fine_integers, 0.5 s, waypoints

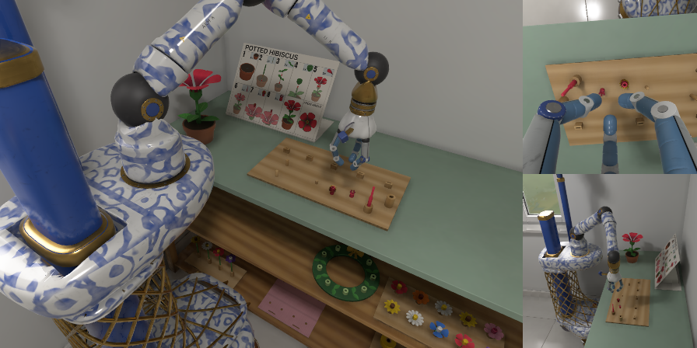R 405 -357 152, -4 2 -100, 56 83 0, 25, tips 0 -20 146, 18 11 147, -17 10 147. Camera -336 -548 669, 67 43 -61, 54 -84 0
40523,-35679,15193,-9008,-29660,-121,2487,0,-2048,14628,1766,1053,14690,-1741,1037,14655

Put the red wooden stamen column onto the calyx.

40422,-43642,12614,-12625,-28755,6,2529,0,-2067,14635,1768,1060,14651,-1730,1039,14659
